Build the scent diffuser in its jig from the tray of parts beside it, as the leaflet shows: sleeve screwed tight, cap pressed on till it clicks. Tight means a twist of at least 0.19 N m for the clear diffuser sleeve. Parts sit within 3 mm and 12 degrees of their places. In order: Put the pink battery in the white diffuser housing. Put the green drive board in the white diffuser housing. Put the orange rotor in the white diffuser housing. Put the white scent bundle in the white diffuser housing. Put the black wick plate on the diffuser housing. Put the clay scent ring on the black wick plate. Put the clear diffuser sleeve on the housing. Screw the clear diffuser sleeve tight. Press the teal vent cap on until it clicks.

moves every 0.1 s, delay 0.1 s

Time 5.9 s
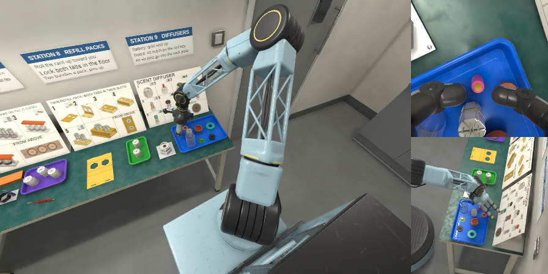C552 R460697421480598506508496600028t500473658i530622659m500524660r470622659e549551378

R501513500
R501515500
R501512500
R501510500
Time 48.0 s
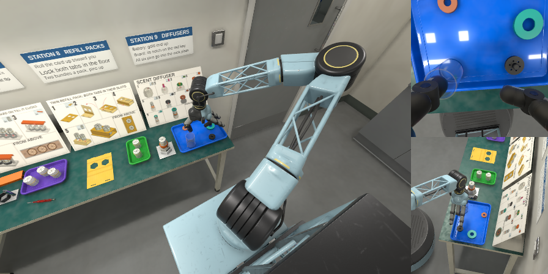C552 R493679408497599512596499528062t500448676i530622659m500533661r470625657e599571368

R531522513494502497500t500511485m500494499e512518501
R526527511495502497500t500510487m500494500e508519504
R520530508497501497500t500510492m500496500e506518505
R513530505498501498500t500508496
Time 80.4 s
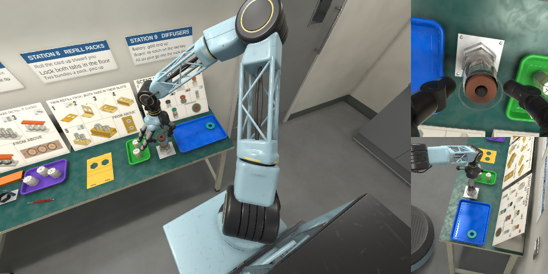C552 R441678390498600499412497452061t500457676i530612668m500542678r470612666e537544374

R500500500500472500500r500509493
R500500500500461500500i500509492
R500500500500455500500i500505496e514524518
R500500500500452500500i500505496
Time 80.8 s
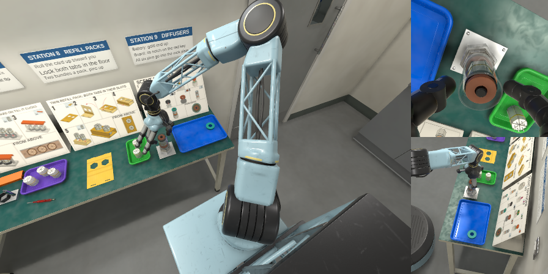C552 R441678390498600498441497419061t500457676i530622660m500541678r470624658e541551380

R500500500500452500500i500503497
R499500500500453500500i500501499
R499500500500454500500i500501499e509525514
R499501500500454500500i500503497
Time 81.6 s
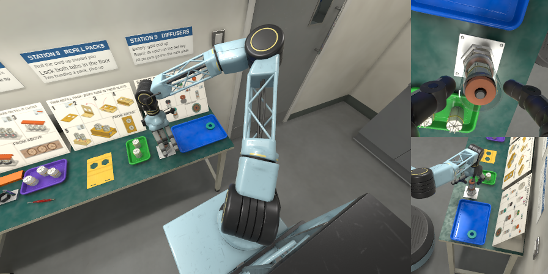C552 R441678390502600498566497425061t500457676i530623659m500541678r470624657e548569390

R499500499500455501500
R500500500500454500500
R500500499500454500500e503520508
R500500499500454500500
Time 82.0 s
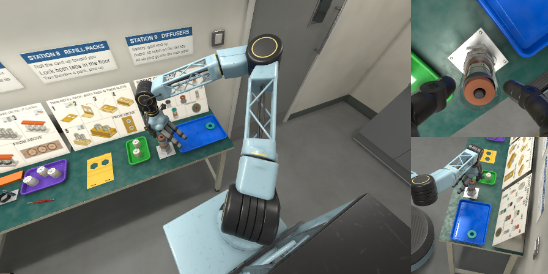C552 R440678390502600500598497481061t500457676i530623659m500541678r470624657e550577394

R501500500500455500500
R500500500500455500500
R499500499500455500500e504517506
R500500500500456500500
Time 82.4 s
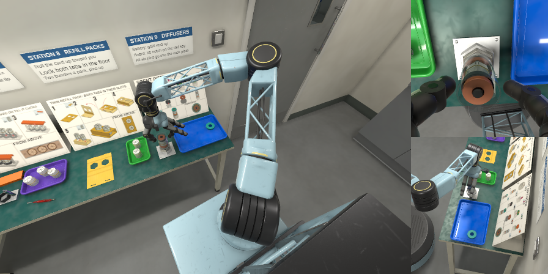C552 R441678390502600501590497545061t500457676i530623659m500541678r470624657e552584396

R500501499500456500500
R500500499500456501500e505514503
R500500499500456501500
R501500501500457500500e505516504
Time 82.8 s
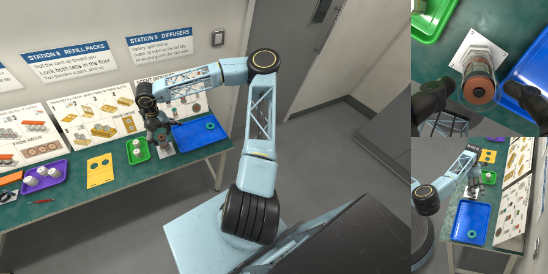C552 R441678390501600502546497589061t500457676i530623659m500541678r470624657e554590398

R500500500500457500500
R500500500500457500500
R501500500500457500500e504515503
R500500500500458500500
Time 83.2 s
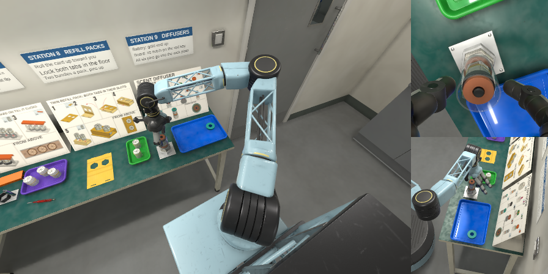C552 R440678390500600503485497599061t500457676i530623659m500541678r470624657e556596399

R500501500500458500500
R500500500500459500500
R500500500500463500500e503512502
R500500500500470500500t500502500i500502498m500498500
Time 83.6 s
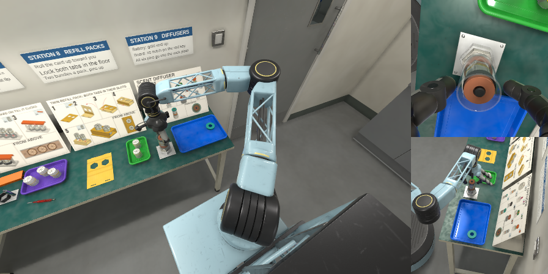C552 R441678390498600502438497578061t500457676i530623659m500541678r470624657e557599400

R500500500500483500500t500505500m500495500
R500499500500494500500m500495500
Rt500505500m500495500
Rt500505500m500495500
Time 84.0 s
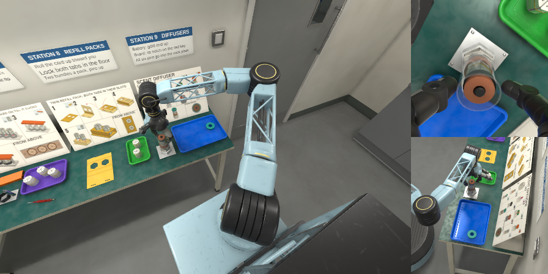C552 R441678390498600502418497557053t500461676i530622660m500537678r470624657e557602400

Rt500499500m500495500
Rt500499500m500499500
Rt500504499i500502498m500493498r500499501
Rt500510498i500498501m500488497r500493506
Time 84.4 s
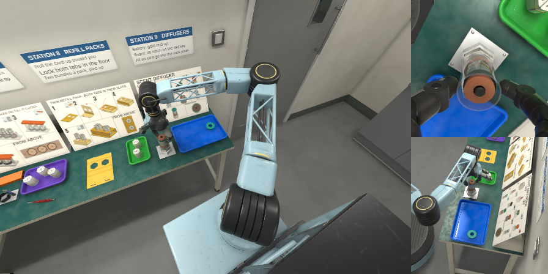C552 R441678390498600502418497558051t500461676i530622660m500534678r470624657e557602400

Rt500514497i500494505m500483495
Ri500493506r500492506
Rt500513497i500494504m500482495r500492506
Ri500495503r500492506
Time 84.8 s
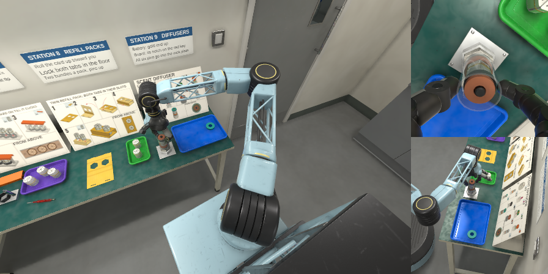C552 R441678390498600502418497558047t500463676i530615666m500533678r470618663e557602400

Ri500495503r500492505
Ri500492505r500492505
R500500500500502500500i500492505r500492505
R500500500500512500500i500493504r500492505
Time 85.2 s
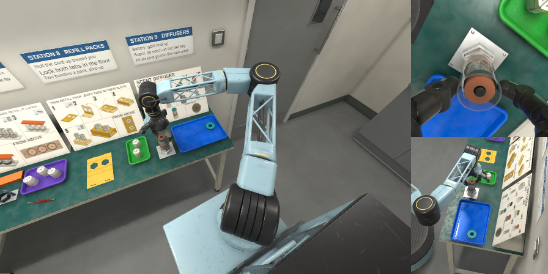C552 R441678390498600502418497558047t500463676i530606671m500533678r470607670e557602400

R500500500500524500500r500492504
R500500500500534500500e498493499
R500500500500540500500i500497501
R500500500500542500500r500496501
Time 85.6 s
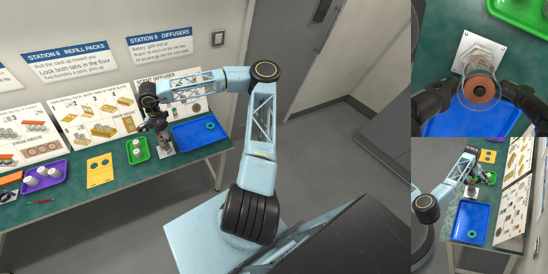C552 R441678390498600502445497583047t500463676i530601674m500533678r470598675e557599400

R499500500500543500500i500497501e495486497
R499500500500543500500i500496501
R500500500500543500500e495490498
R500500500500543500500
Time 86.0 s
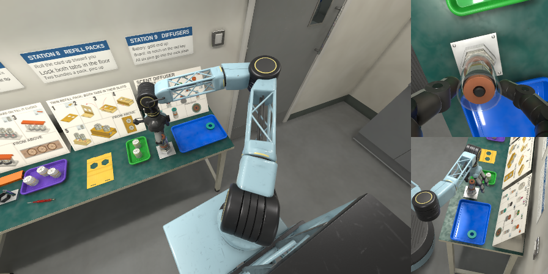C552 R441678390500600503495497600047t500463675i530597675m500533678r470594676e555594399

R500500500500544500500
R500500500500544499500e495484496
R499500500500544499500
R500500501500544500500e496487496
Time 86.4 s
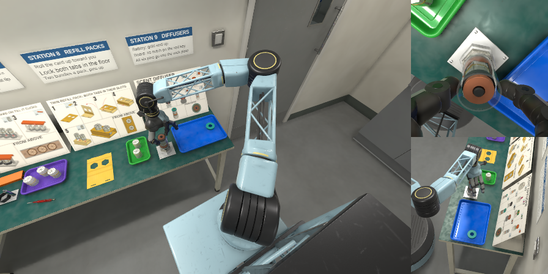C552 R441678390501600502554497584047t500463675i530595676m500533678r470594676e553588398

R500500500500544500500
R500500500500545500500e496487496
R499500500500545499500
R500500500500546500500e496486495
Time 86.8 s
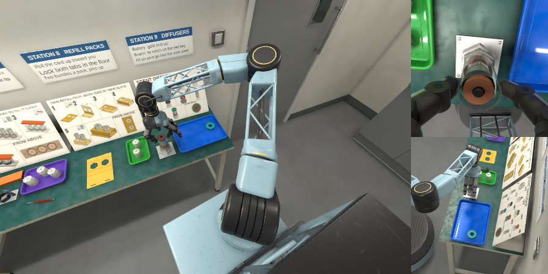C552 R440678390502600501593498535047t500463675i530595676m500533678r470594676e552582396

R500500501501546500500
R501500501500546500500
R500500501500546500500e496484493
R500500501500546500500
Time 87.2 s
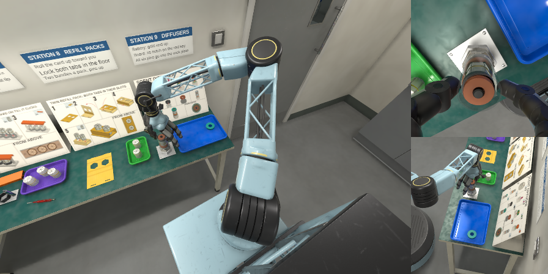C552 R440678390502600499596498471047t500464675i530595676m500533678r470594676e550576393

R500500501500546499500
R500500500500546499500e495482492
R500500500500546500500
R501500501500546500500
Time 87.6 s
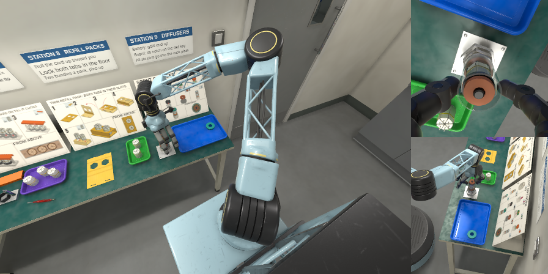C552 R441678390502600498558497418047t500464675i530595676m500533678r470594676e548568390

R500500501500546500500e494479489
R500500500500546500500
R501500500500546500500e493479487
R501500500500546499500
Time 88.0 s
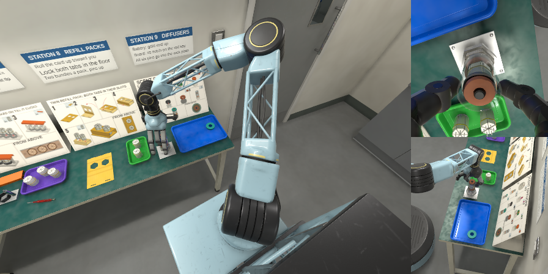C552 R441679390499600497487497401047t500464675i530595676m500533678r470594676e544557384

R500500500500546499500e489478486
R500499501501547500500
R501500500501543500500
R501500500500535500500t500511498m500483496e490483488
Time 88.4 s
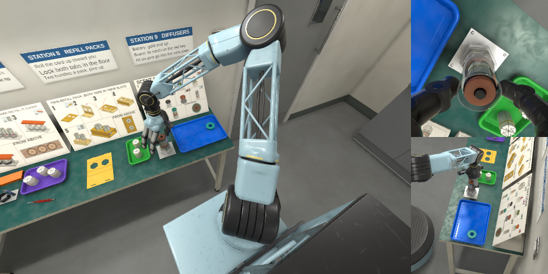C552 R440679390498600498429498430047t500464675i530595676m500533678r470594676e539548377

R500500500500523500500t500505499m500492498
Rt500499500m500500501
R500500500500502500500m500501500
Rt500499500
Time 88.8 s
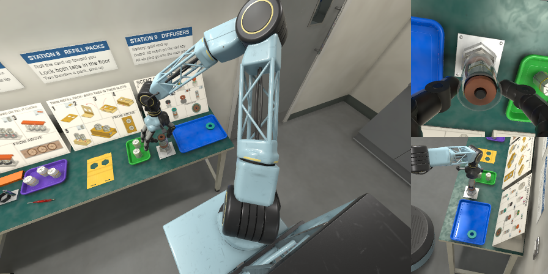C552 R440679390498600499412497452048t500463676i530595676m500534678r470594676e537545376

Rt500499500m500500499
Rt500498500i500502499m500501500r500502499
Rt500494500i500506498m500505500r500506498
Ri500515492m500506500r500517491
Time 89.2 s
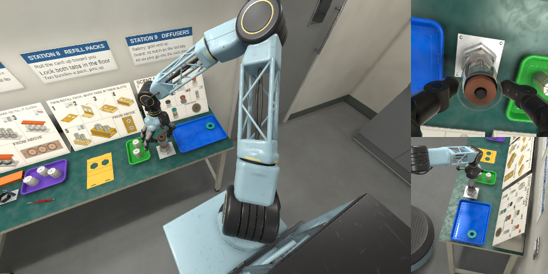C552 R441679390498600499412497452051t500462676i530595676m500536678r470594676e537545376

Rt500496500i500517490r500520489
Ri500516490m500502500r500519488
R500499500500493500500i500513491r500514490
R500499500500481500500i500510493r500509493
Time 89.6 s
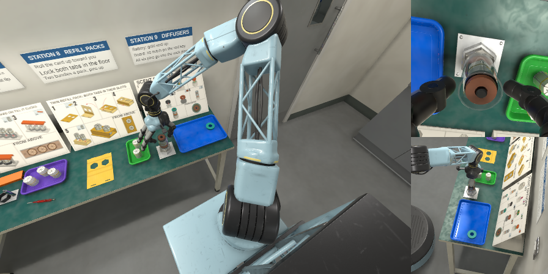C552 R441679390498600499412497452061t500457676i530612666m500541678r470615665e537545376

R500500500500468500500i500508494r500505495
R500501500500459500500i500505496e514523516
R500500500500454500500r500503497
R500500500500453500500i500501499
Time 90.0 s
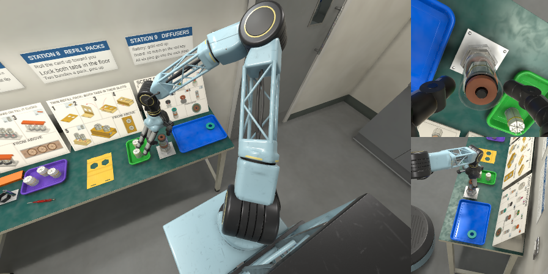C552 R441679390498600498438497421061t500457676i530624658m500541678r470620661e541551380

R500500500500453500500i500502498r500505496
R500501500500453500500r500505496e510525515
R500500500500453500500
R499500500500453500500r500501499
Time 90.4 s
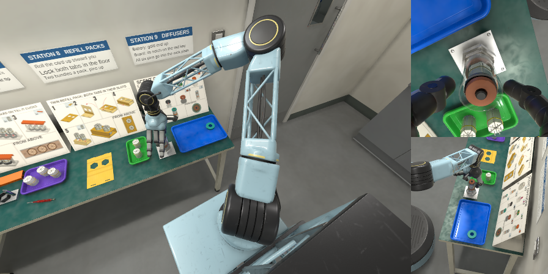C552 R441678390500600497501497400061t500457676i530623659m500541678r470624658e546561386

R499500500500454500500r500501499
R500501499500455500500i500503497e506522511
R500501500500455500500
R500500499500455500500
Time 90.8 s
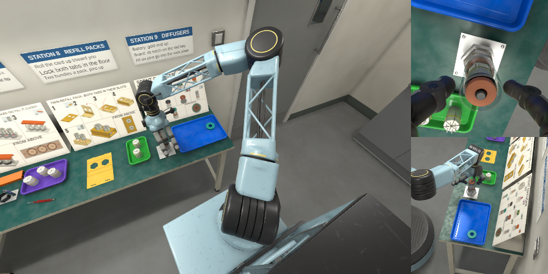C552 R441679390502600498569497428061t500457676i530623659m500541678r470623658e549572392

R500500500500455500500
R500500499500455500500e505520508
R500500500500455500500
R500500499500455500500
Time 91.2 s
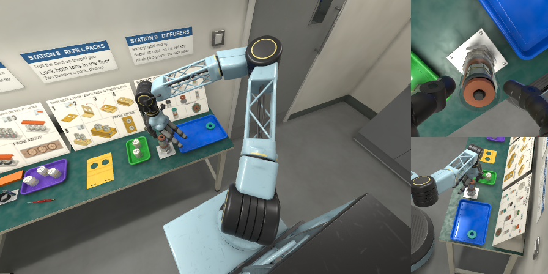C552 R441678390503600500599497484061t500457676i530622659m500541678r470623658e551579395

R499500499500455501500
R500501499500454501500
R500500500500454500500e504518506
R500500500500455500500
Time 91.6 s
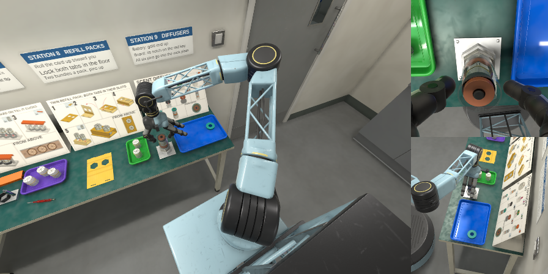C552 R441679390502600501588498548061t500457676i530622659m500541678r470623658e552585397

R500500500500456500500
R501500500500457500500
R500500499500457500500e504513503
R500500499500457500500
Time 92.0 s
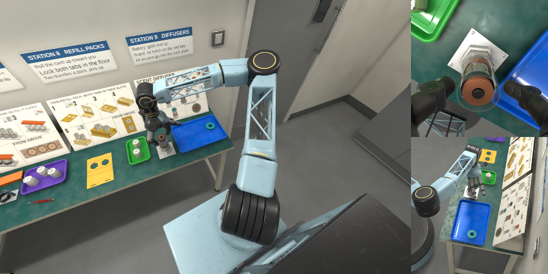C552 R441678390501600503543497590061t500457676i530622659m500541678r470623658e554591398

R500500500500457500500e505517504
R500499500500457500500
R500501500499459500500
R500500500500464500500
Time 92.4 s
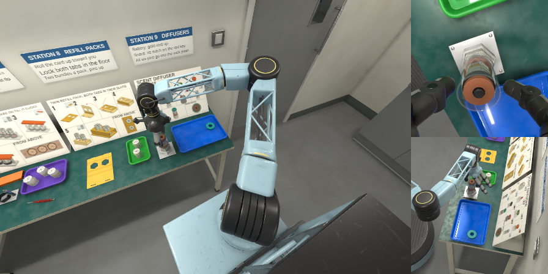C552 R440679390500600503482497598061t500457676i530622659m500541678r470623658e555597399

R500500500500473500500t500502500i500502498m500498500
R500500500500485500500t500505500m500495500
hold
Rt500505500m500495500
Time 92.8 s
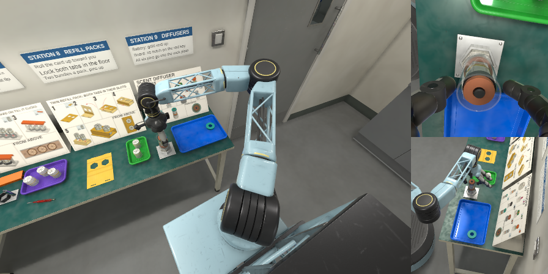C552 R441679390499600502451497587057t500459676i530622660m500539678r470623658e556598399

Rt500505500m500495500
Rt500500501m500495500
Rt500499500m500495500
Rt500504499m500495499r500501499
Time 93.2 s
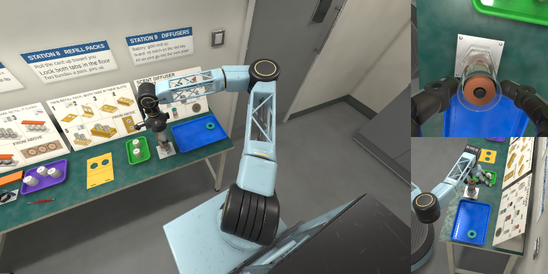C552 R441679390499600502452497588050t500461676i530621660m500534678r470623658e556598400

Rt500509498i500499500m500490497r500497502
Rt500514497i500495504m500483495r500493505
Ri500493506r500491507
Rt500513497i500494504m500483495r500494505
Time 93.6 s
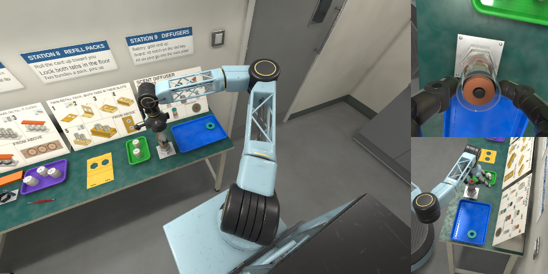C552 R440679390499600502452497588047t500463676i530615665m500533678r470615665e556598400

Ri500495503r500497502
Ri500496503r500499501
Ri500492505
R500500500500504500500i500493504r500497502e501504501
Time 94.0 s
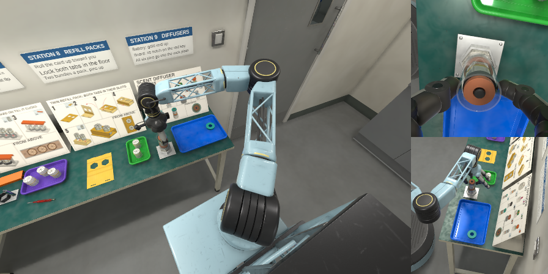C552 R441679390499600502452497588047t500463676i530610669m500533678r470609669e556598400

R500500500500515500500i500497501r500498501
R500500500500528500500i500498501
R500499500500537500500i500496502r500498501
R500499500500542500500i500494503r500496502e497487497
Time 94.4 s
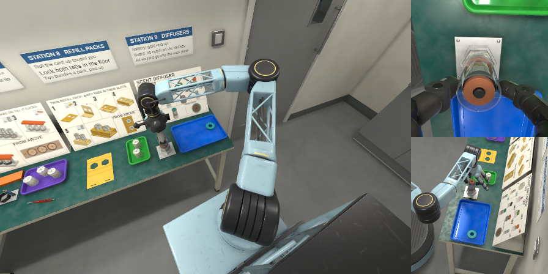C552 R441679390500600502477497597047t500463676i530604672m500533678r470607671e555596399

R500500500500543500500
R500500500500544500500i500496502r500496502e496487497
R500499500501544500500i500496501r500496502e496487497
R500499500501544500500
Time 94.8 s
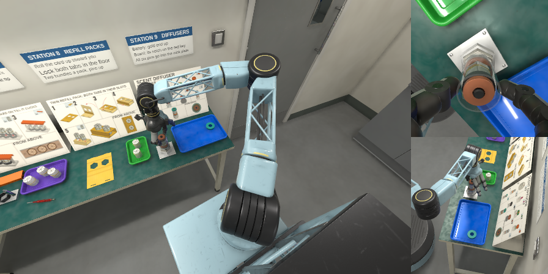C552 R441679390501600502538498593047t500463676i530598675m500533678r470602673e554591398

R499500500500543500500i500498501r500496502
R500500500500542500500e495488497
R500499500500540499500
R500500500500533500500r500497501
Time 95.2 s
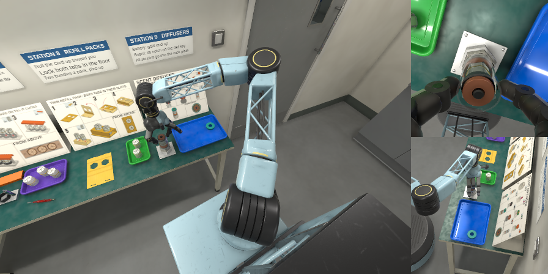C552 R441679390502600502584497554047t500463676i530595676m500533678r470599675e552585397

R499500500500523500500
R500499500500515500500
R500499501500512500500r500498500
R500499500500512500500e499499499
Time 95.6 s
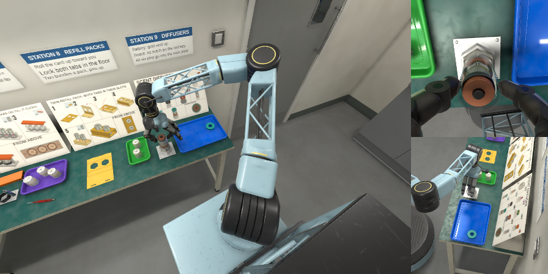C552 R441679390503600501597497525047t500463675i530595677m500533678r470596676e551582396

R500499500500512500500
R499500500500512500500
R500499501500512500500
R500499501500511500500
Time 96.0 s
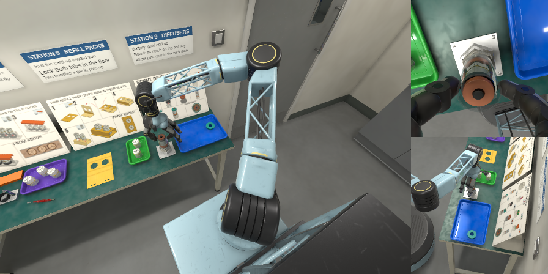C552 R441679390502600500599497511047t500464675i530595677m500533678r470594676e551581395

R500500501500508500500
R500500500500505500500
R500499500500505500500
R500499500500505500500
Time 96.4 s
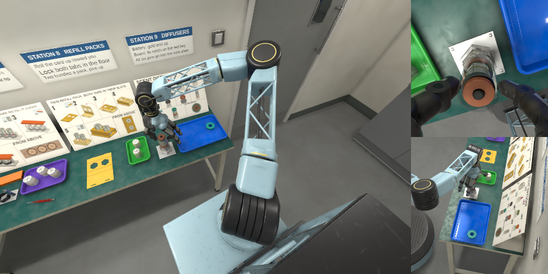C552 R440679390502600500600498500047t500464675i530595677m500533678r470594676e551580395

R500500500500499500500
hold
hold
hold
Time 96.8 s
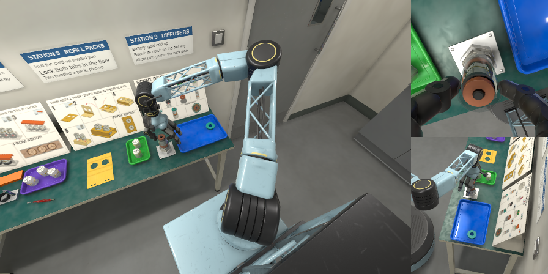C552 R440679390502600500600498500047t500464675i530595677m500533678r470594676e551580395

hold
Rt500508498m500488497
Rt500502500m500497500
Rt500499500m500501500
hold
Rt500499500
Rt500499500m500500499
Rt500497500i500504498m500502500r500504498
hold
Rt500498500
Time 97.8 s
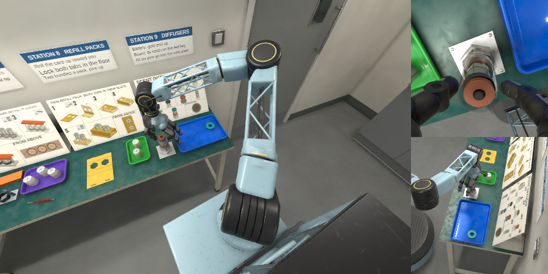C552 R440679390502600500600498499053t500461676i530596676m500537678r470596675e551580395

Ri500510495r500510495
Ri500516490r500517490
Ri500516490r500516491
Ri500515489r500517489
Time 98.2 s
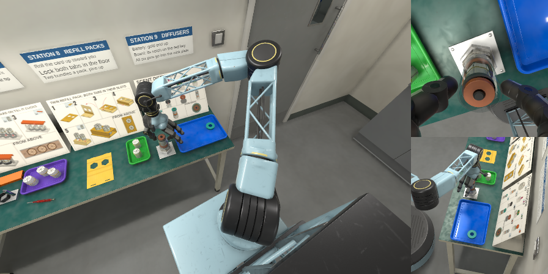C552 R440679390502600500600498499054t500460676i530611667m500537678r470611667e551580395

R500498500i500512491r500512491
R500492500i500509493r500508494
R500484500
R500476500i500502498r500502498
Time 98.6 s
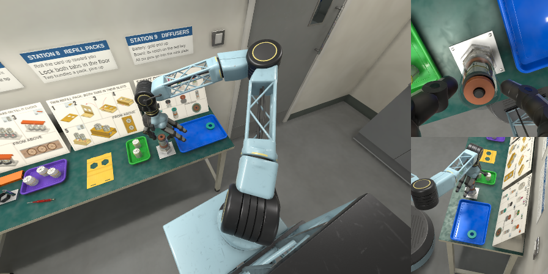C552 R441676390502600500600498499054t500460676i530624657m500537678r470624657e551578394

R500472500
R500475500r500501499
R500482500i500503497r500504496e503495497
hold
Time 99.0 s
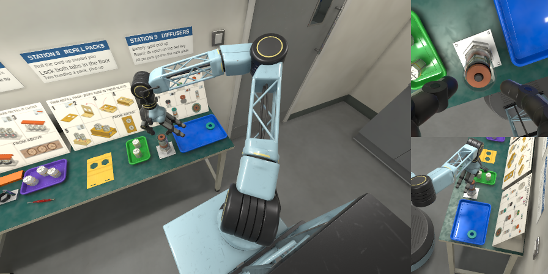C552 R441666390502600500600498499054t500460676i530621660m500537678r470622660e552573392

R500499500
hold
hold
Ri500504496
hold
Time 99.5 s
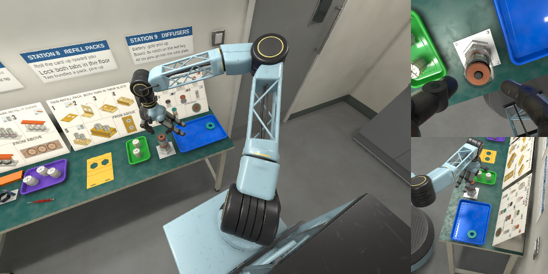C552 R441665390502600500600498499054t500460676i530622660m500537678r470622659e552574392

Rt500499501m500502501
Rt500489504m500511503
Rt500471505m500529504
Rt500461503m500543501
Rt500458497m500541497
